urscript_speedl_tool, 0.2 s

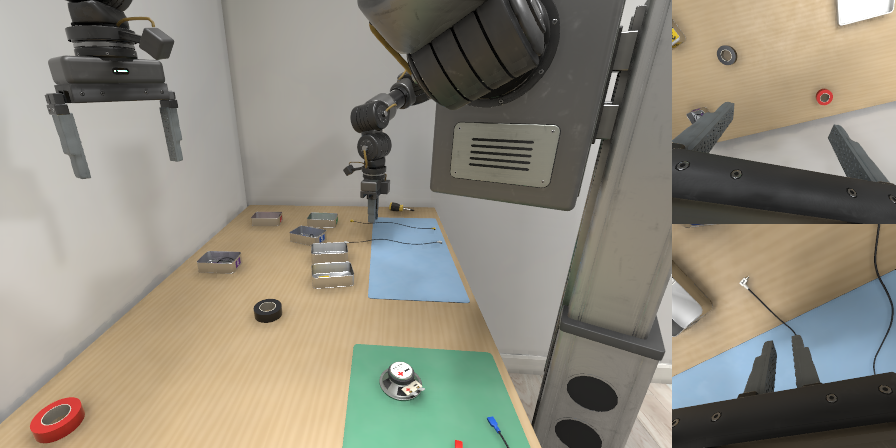R 101 355 961, -1 100 1, 36 0 93, 19. L -272 79 456, 0 100 0, -58 0 -82, 110. Base. Camera 433, -1 36 93, 100 3 0

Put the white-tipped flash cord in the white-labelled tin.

speedl(in_tool([-0.175, 0.046, 0.064, 0.00, -0.01, 0.55]), a=5) # right
rq_move(210) # right
speedl(in_tool([0.000, 0.000, 0.000, 0.00, 0.00, 0.00]), a=5) # left
rq_move(0) # left
set_base([0.000, 0.000, 0.00])
